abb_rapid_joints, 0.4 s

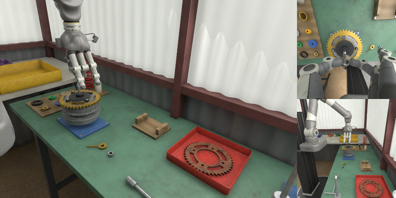R joints -84 14 -66 124 -1 60 81, 434 162 971, 0 -1 -100, 2 -100 1, 18, tips 0 -23 157, 30 100 175, 0 19 159, -30 101 174. Torso joints 704. Base. Camera 140 -581 1243, 61 66 -44, 75 -66 5
MoveAbsJ [-84.4,14.1,-66.3,123.8,-0.5,60.4,81.2], vmax, fine, tool0;
g_MoveTo 18.2;
Set_thumb [0.0,-22.8,157.4];
Set_index [30.3,100.0,174.6];
Set_middle [0.0,18.7,159.3];
Set_ring [-30.3,101.4,174.3];
Set_torso [704.4];
Set_base [0.0,0.0,0.0];

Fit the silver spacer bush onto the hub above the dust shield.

MoveAbsJ [-81.6,17.1,-63.7,124.6,4.9,58.0,80.8], vmax, fine, tool0;
g_MoveTo 3.3;
Set_thumb [0.0,-18.3,155.2];
Set_index [30.3,99.9,174.7];
Set_middle [0.0,10.8,155.8];
Set_ring [-30.3,107.8,169.7];
Set_base [-0.1,0.0,0.0];
